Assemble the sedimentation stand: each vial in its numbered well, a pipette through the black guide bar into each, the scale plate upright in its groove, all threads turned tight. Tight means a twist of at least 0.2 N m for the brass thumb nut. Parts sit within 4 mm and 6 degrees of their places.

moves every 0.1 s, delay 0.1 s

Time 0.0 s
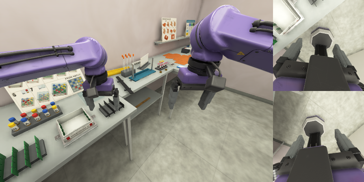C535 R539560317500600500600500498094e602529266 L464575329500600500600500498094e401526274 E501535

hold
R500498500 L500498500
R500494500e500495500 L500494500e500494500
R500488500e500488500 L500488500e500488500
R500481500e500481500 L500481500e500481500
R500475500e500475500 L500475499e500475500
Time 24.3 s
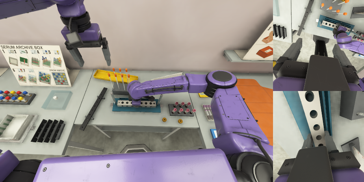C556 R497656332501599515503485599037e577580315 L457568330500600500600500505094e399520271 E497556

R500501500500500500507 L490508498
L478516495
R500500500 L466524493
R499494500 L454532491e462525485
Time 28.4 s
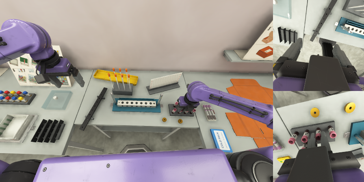C556 R568651318500600500400500503017e629577264 L422594324500600500600500505094e372544257 E497556

R500499500500500500495
R500493500
R499484500500499500500
R497468499500494500500
R492454498500489500500
R479445495500483500500
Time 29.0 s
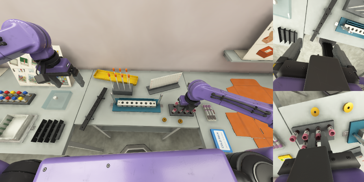C556 R567646318500600500400500500017e629575263 L422594324500600500600500505094e372544257 E497556

R465444492499480500500
R449453489499478500500e487491540
R438464488499478500500e480491552
R430476496500478500500e469492565
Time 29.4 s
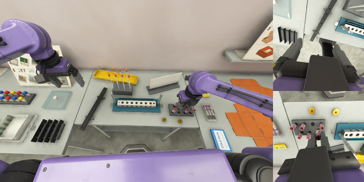C556 R559631316500600500401500483017e627573268 L422594324500600500600500505094e372544257 E497556

R428483507500479500500
R432490525500479501500
R438498538500479501500
R446512544500478501500
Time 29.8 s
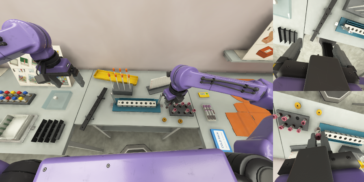C556 R536624318501600500409501458017e613570293 L422594324500600500600500505094e372544257 E497556

R455527542500477501500e456520541 Le500501500
R468539531501479501500e469529526
R480544520501482501500e479533515
R490540511501487501500e490527506
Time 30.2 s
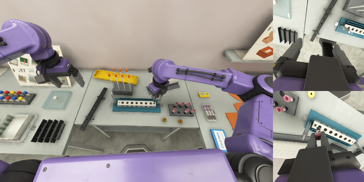C556 R522631330501600499421500438017e601576304 L422594324500600500600500505094e372544256 E497556

R496532505
R499521502
R500512501500498500500
hold
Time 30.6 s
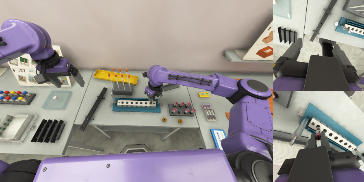C556 R520641332500600500427500432017e599581304 L422594324500600500600500505094e372544257 E497556

hold
hold
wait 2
R500501499
R500503499
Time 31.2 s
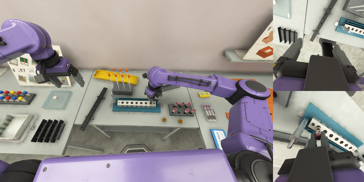C556 R520642332500600500428500431017e599581304 L422594324500600500600500505094e372544257 E497556

R500505499
R500506500
R500507500
R500507500
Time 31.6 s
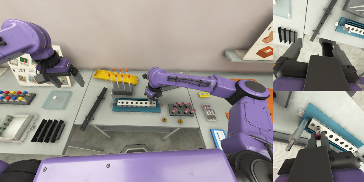C556 R521643332500600500428500431017e599582304 L422594324500600500600500505094e372544257 E497556

R500508500
R500508500
R501508500
R501508500
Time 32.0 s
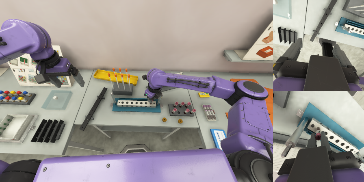C556 R520645332500600500428500431017e599583304 L422594324500600500600500505094e372544257 E497556

R501508500
R500508500
R500508500
R500507500
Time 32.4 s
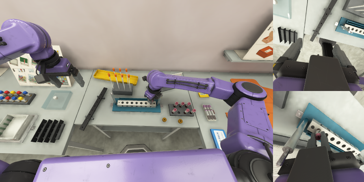C556 R521648332500600500428500431017e599584304 L422594324500600500600500505094e372544257 E497556

R500505500
R500503500
hold
hold
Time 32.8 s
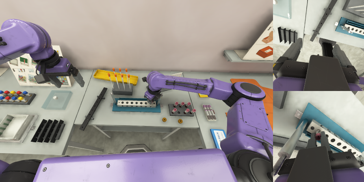C556 R521649332500600500428500431017e599585304 L422594324500600500600500505094e372544257 E497556

R500501499500500500511
hold
hold
R500500500
